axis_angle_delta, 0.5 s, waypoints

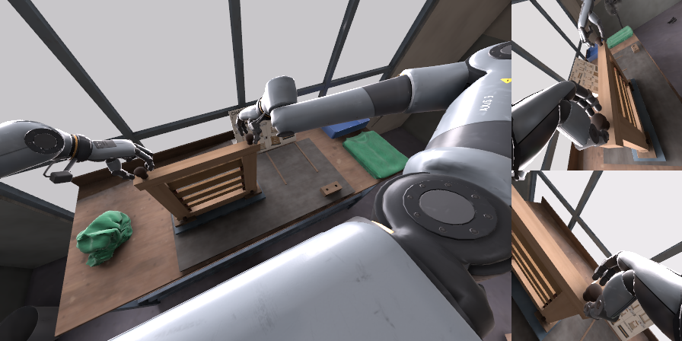R 537 -192 442, 0 0 -100, 94 35 0, 44, tips 17 16 123, 26 77 124, 6 77 125, -13 40 66. L 534 176 441, 0 0 -100, -37 93 0, 38, tips 17 -19 124, 26 -74 125, 6 -74 125, -13 -40 67. Base. Head -24 55. Camera 115 -29 871, 52 -23 -82, -41 -91 0

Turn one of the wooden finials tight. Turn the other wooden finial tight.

right position: 0.1 0.0 0.0; gripper: 4.4; thumb: 0.0 0.0 0.0; index: 0.0 0.0 0.0; middle: 0.0 0.0 0.0; ring: 0.0 0.0 0.0
left position: 0.2 0.0 0.0; rotation: 0.11 -0.26 0.96 0.5; gripper: 3.7; thumb: 0.0 -0.2 0.0; index: 0.0 0.1 0.0; middle: 0.0 0.2 0.0; ring: 0.0 0.0 0.0
base: 0.0 0.0 0.0
